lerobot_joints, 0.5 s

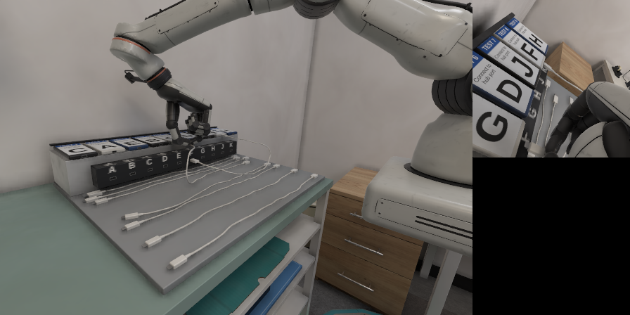R joints -29 55 56 -69 122 88, 651 205 97, -11 -3 -99, -17 -98 5, 0, tips 23 55 155, 27 72 157, 10 62 96, -14 59 86, -30 57 78. Torso joints 507. Base. Camera 122 628 254, 62 -74 -27, -76 -65 5
{"j1.pos": -29.2, "j2.pos": 55.1, "j3.pos": 56.4, "j4.pos": -69.0, "j5.pos": 122.4, "j6.pos": 88.0, "grip.pos": 0, "thumb_x.pos": 22.9, "thumb_y.pos": 55.2, "thumb_z.pos": 155.0, "index_x.pos": 26.7, "index_y.pos": 71.8, "index_z.pos": 157.0, "middle_x.pos": 9.6, "middle_y.pos": 62.2, "middle_z.pos": 96.5, "ring_x.pos": -13.9, "ring_y.pos": 58.8, "ring_z.pos": 85.8, "little_x.pos": -30.3, "little_y.pos": 57.2, "little_z.pos": 77.7, "t1.pos": 507.5, "forward.pos": 0.0, "left.pos": 0.0, "turn_left.pos": 0.0}

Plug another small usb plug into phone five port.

{"j1.pos": -29.2, "j2.pos": 55.6, "j3.pos": 55.3, "j4.pos": -69.6, "j5.pos": 123.1, "j6.pos": 87.3, "grip.pos": 0, "thumb_x.pos": 25.3, "thumb_y.pos": 65.2, "thumb_z.pos": 150.0, "index_x.pos": 28.4, "index_y.pos": 62.0, "index_z.pos": 151.0, "middle_x.pos": 8.7, "middle_y.pos": 63.3, "middle_z.pos": 90.6, "ring_x.pos": -14.9, "ring_y.pos": 60.0, "ring_z.pos": 80.3, "little_x.pos": -30.8, "little_y.pos": 59.0, "little_z.pos": 72.6, "t1.pos": 507.5, "forward.pos": 0.2, "left.pos": 0.0, "turn_left.pos": 0.0}
